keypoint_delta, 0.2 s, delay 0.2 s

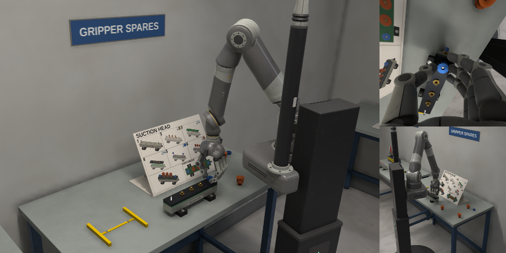R 121 851 1546, 0 100 1, 87 1 -50, 25, tips 0 -25 176, 30 19 178, 0 23 179, -30 21 177. Base. Camera 1799, 1 37 93, 100 -3 0

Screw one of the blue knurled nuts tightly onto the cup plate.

R501503501496500501503499496t500498500i500503500m500503500r500503500 B500500500
